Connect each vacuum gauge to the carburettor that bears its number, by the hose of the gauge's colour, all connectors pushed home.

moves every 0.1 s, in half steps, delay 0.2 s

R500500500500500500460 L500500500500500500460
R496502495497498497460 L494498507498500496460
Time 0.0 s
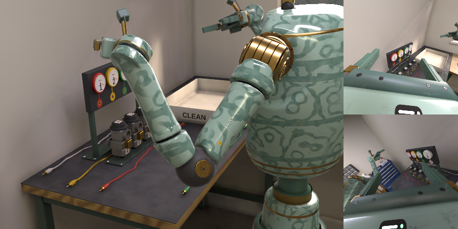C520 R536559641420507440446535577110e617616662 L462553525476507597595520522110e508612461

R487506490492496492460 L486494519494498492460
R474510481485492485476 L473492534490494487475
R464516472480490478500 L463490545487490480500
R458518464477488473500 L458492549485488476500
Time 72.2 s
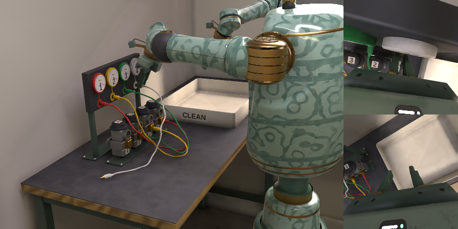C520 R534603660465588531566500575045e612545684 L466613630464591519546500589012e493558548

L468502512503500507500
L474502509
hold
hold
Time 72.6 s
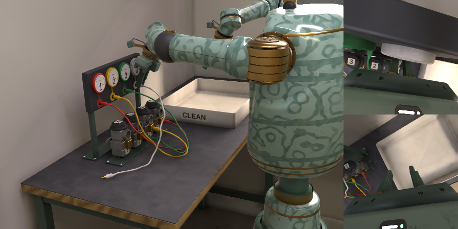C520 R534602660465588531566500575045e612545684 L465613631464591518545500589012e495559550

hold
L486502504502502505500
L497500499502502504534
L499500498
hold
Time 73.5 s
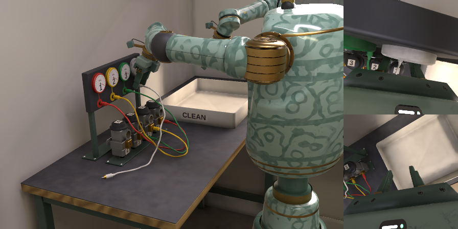C520 R533603660465588531566500575045e612545684 L464613631463591519546500589046e493558549

L530466465502498499500
L541470439500496500500
L546480415500490500500
L544490400501480502500
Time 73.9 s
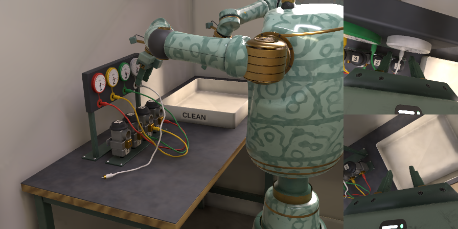C520 R533603660465588531566500575045e612545684 L468608628463591519546500589046e491555545

L531500391501476502500e464490422
L514508383501474502500
L491518384500474500500
L473524388500474500500
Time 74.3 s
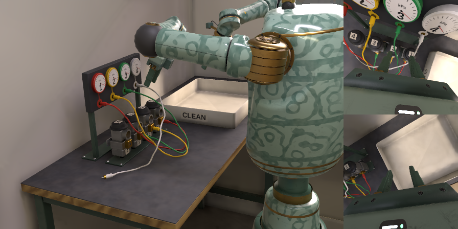C520 R533603660465588531566500575045e612546684 L477606605459590515534500594046e481550525

L461530390498474501500
L452532394499474503500
L447538399499474503500
L449542402499474503500
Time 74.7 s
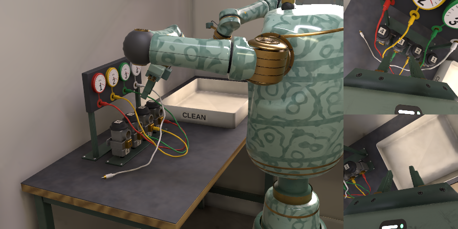C520 R533603660465588531566500575045e612546684 L472610585456590509518499598046e477552511

L450548406499474503500e500518430
L449554409499476503500e503514433
L453560413501476502500e506520439
L455566417501474502500
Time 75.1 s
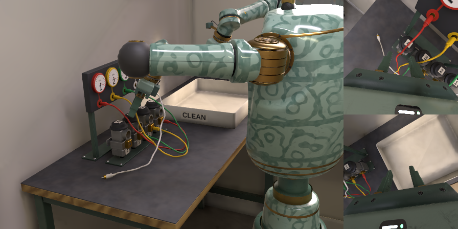C520 R533603660465588531566500575045e612546684 L461619565454589500499500600046e476556494

L457572423499474503500
L461572432499478503500
L472558447499484503500
L482538464
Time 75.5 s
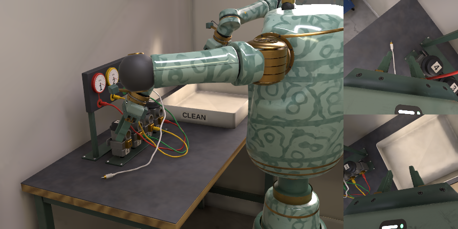C520 R533603660465588531566500575045e612546684 L451635545453588490479500598046e478564481

L492520482500496500500
L497506493500498500500
hold
hold
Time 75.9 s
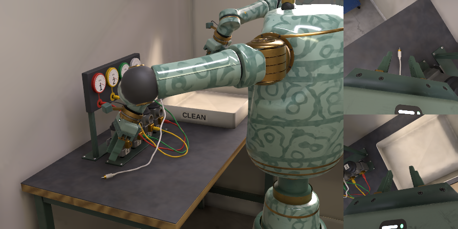C520 R533603660465588531566500575045e612546684 L447643538454588487473500596046e479567478

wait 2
L501512502500494500500e497498512
L499528503500488500500e494502527
L495546504500480500500e494516535
L495556502500476500482e494524542
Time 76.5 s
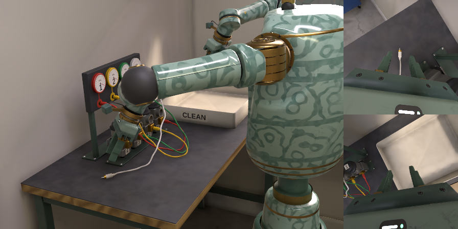C520 R533603660465588531566500575045e612545684 L447644539454587486471500596046e478567481

L493556499500478500500e497526534
L490548498501484502500e500526524
L491534495
L492524497502498499500
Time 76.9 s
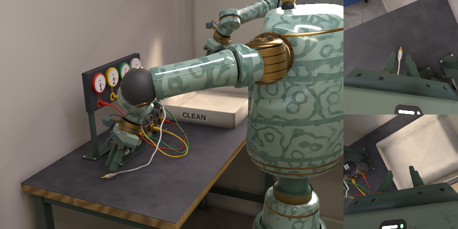C520 R533603660465588531566500575045e612545684 L446656539456587478456501590028e478572488

L495512498
L499504498500500500500
L499502498
hold
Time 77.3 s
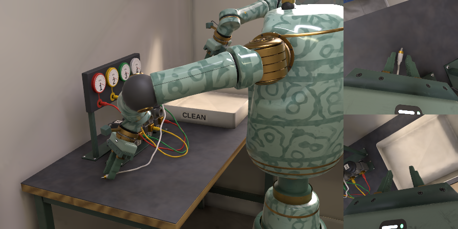C520 R533603660465588531566500575045e612545684 L444660538457588478454500589028e478574489

L499502498500500500472
hold
hold
hold
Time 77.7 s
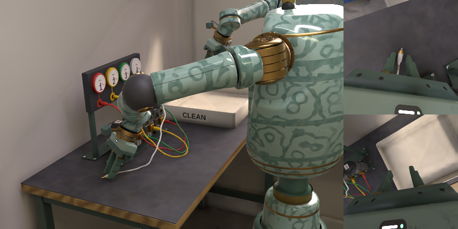C520 R533603660465588531566500575045e612546684 L444660538457587477454500589027e478574489

hold
hold
L503486503502504499500
L511466506500508500500
L519446509500518500500
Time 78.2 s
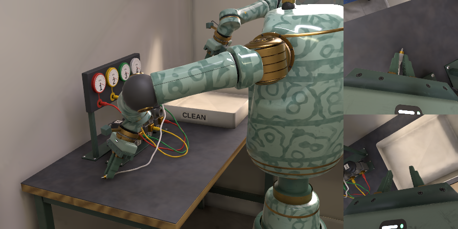C520 R533603660465588531566500575045e612546684 L444660538457587478454500589012e478574488

L525438513500528500500
L532436514500534500500
L542440517498536501500
L551448517498536501500
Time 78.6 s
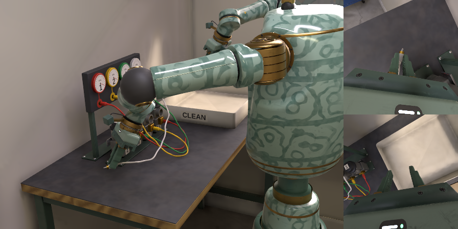C520 R533603660465588531566500575045e612546684 L448650540454587484466500594012e477569485

L559458516497536499500
L566468517499536498500
L570476515500534500500
L572482514500534500500e501484497
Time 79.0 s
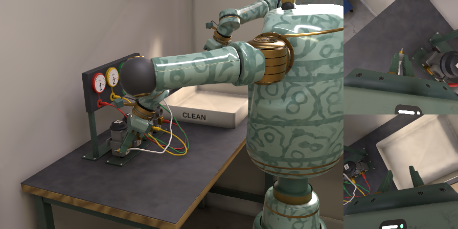C520 R533603660465588531566500575045e612546684 L458639544451587496491500600012e478562480

L573488518500536500500
L567494523499536498500
L557500530500536500500e495490519
L533508536500534500500
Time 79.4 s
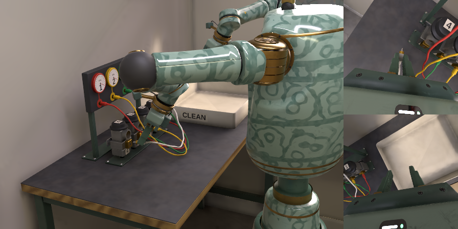C520 R533603660465588531566500575045e612546684 L474635548452587510520500598012e478559480

L507516541498532501500
L492522536499522498500
L487518530500512500500
L492510517
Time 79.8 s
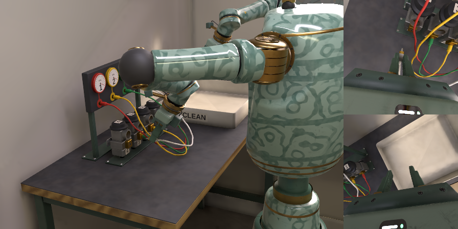C520 R533603660465588531566500575045e612545684 L480636554455587519541501591012e477558483

L497502508
hold
hold
hold
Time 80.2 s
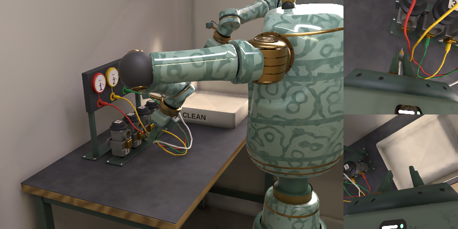C520 R533603660465588531566500575045e612545684 L478639559456587522545501589012e477560486

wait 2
L485500506
L471500513
L464502518
L463506520
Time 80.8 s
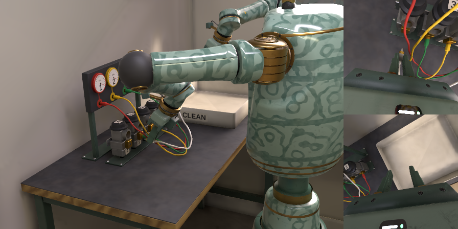C520 R533603660465588531566500575045e612545684 L476639560456587522545500589012e477560486

L466514517e498506510
L473520514e498510510
L481524511e498512510
L487524506
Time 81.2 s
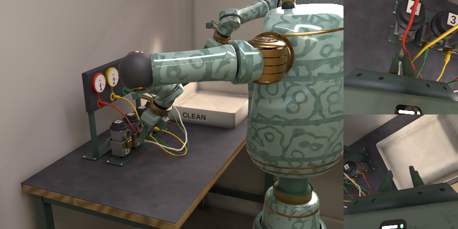C520 R533603660465588531566500575045e612545684 L470641563457587522545500589012e477561488

L493516503
L493508503
L491502504
L491500504
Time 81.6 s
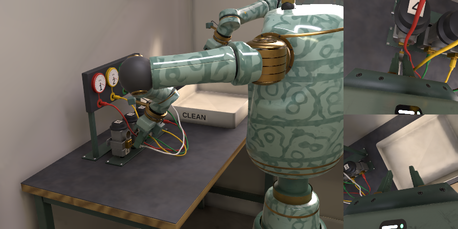C520 R533603660465588531566500575045e612546684 L466646565456587522545500589012e476564490

L492498506
L490498507
hold
hold
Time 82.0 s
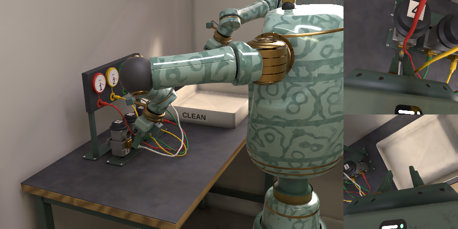C520 R533603660465588531566500575045e612546684 L465646565457588521545500589012e476564491

hold
L485498506
L476498510503502503500
L471498513504502505500
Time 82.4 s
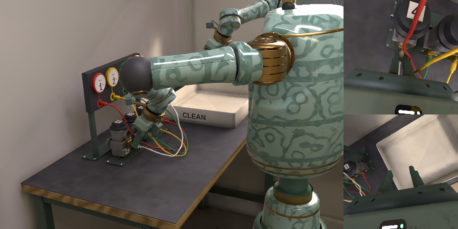C520 R534603660465588531566500575045e612546684 L465646565457588521545500589012e476564491

L467498514503500507500
L467498514
hold
hold
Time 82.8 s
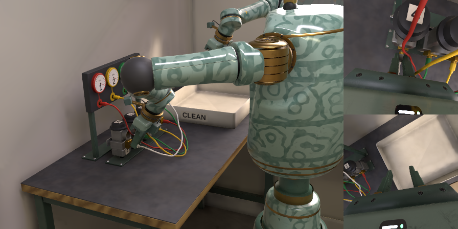C520 R534602660465588531566500575045e612546684 L463646566457588522546500589012e476564491

hold
L489500505502500505500
L498500501501500502535
L500500500
hold
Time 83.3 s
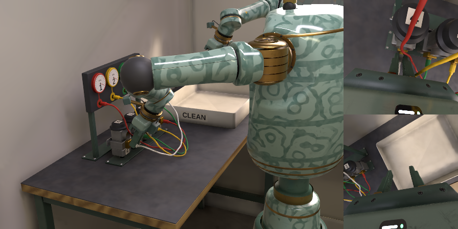C520 R534603660465588531566500575045e612546684 L463646566457588522546500589014e476564491

L505498498
L505496498
L509486496
L514470492
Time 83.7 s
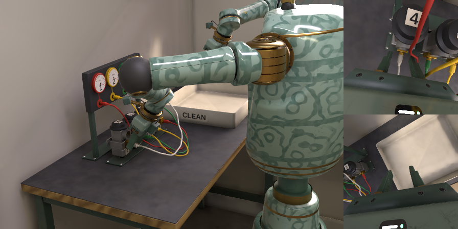C520 R533603660465588531567500575045e612546684 L463646566457588522546500589047e476564491

L521450484500496500500e502464484
L526434475500492500500e503452477
L529420466500488500500e507446471
L527410458500484500500
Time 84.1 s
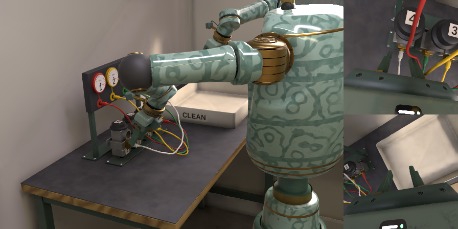C520 R533603660465588531566500575045e612545684 L466640565457587522545500589047e477561488

L524406450500482500500
L520408441499480498500
L514416433499480498500
L509426431499480498500
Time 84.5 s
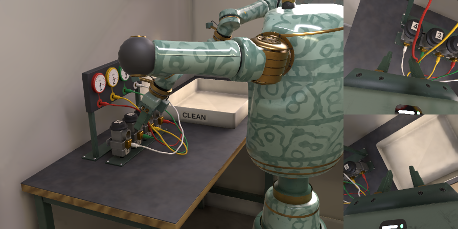C520 R533603660465588531566500575045e612545684 L471620555454587517534500594047e480547477

L505442441499482498500
L501462458498488496500
L499480478
hold
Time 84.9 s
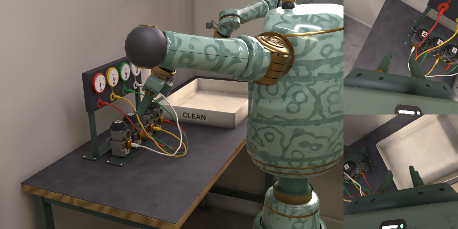C520 R533603660465588531566500575045e612545684 L473606542454588511522499598047e486542466

hold
hold
L501500497
hold
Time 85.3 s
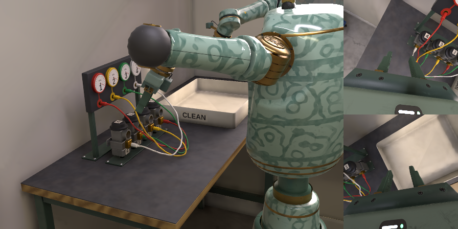C520 R533603660465588531566500575045e612545684 L473604541454588510521500598047e486542465

hold
hold
hold
hold
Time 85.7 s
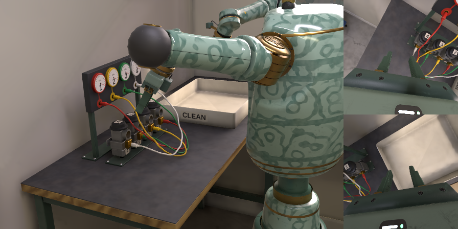C520 R533603660465588531566500575045e612545684 L473604541454588510521500598047e486542465

hold
hold
hold
hold
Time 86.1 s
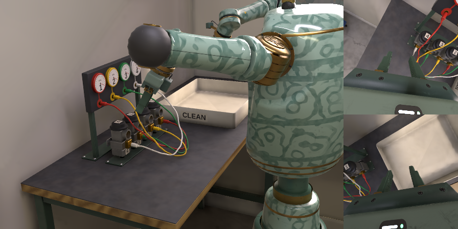C520 R533603660465588531566500575045e612545684 L473604541454588510521500598047e486542465

hold
hold
hold
hold
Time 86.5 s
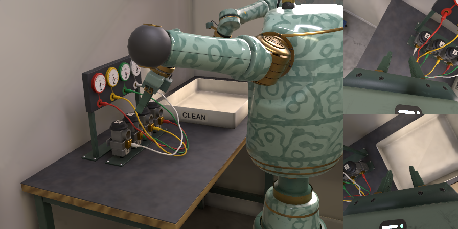C520 R533603660465588531566500575045e612545684 L473604541454588510521500598047e486542465

done
